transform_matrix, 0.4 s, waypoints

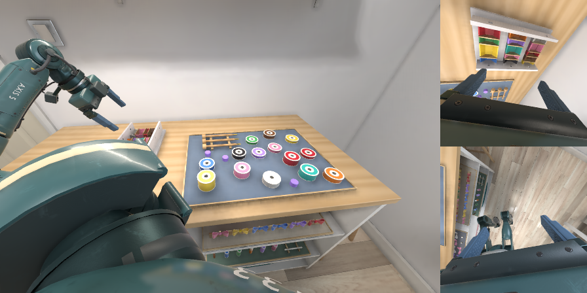R 379 -295 1107, 0 0 -100, 0 -100 0, 110. L 131 668 962, 46 7 -88, 50 80 33, 110. Base. Head 49 37. Camera 87 65 1185, 53 60 -60, 75 -66 0
right matrix: 1.000 -0.001 0.001 0.379 -0.001 -1.000 0.000 -0.295 0.001 0.000 -1.000 1.107; gripper: 0.110
left matrix: -0.733 0.500 0.462 0.131 0.593 0.801 0.074 0.668 -0.333 0.328 -0.884 0.962; gripper: 0.110
base: 0.000 0.000 0.000
head: 0.852 0.646

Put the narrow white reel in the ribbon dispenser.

left matrix: -0.711 0.524 0.469 0.137 0.615 0.786 0.054 0.657 -0.340 0.327 -0.882 0.960; gripper: 0.072
